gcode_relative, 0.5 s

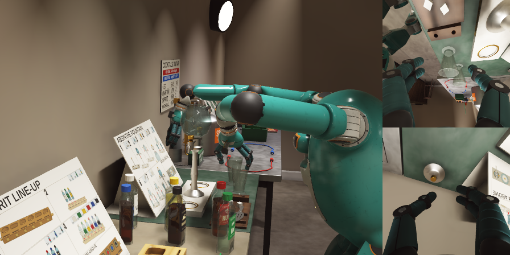R 713 -272 152, 30 15 -94, -44 90 0, 38, tips 0 -28 145, 12 27 147, -12 27 146. L 397 15 152, -12 -48 -87, 97 -24 0, 86, tips 0 52 146, 12 -51 147, -12 -51 146. Base. Camera 252 1646 555, 18 -97 -17, -98 -19 3

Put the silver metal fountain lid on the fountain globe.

T1 G91 G1 X38.1 Y-30.0 Z-49.5 A1.8 B-3.8 C-10.1 S38.0
T2 G91 G1 X0.0 Y0.0 Z0.0 A0.0 B0.0 C0.0 S86.3
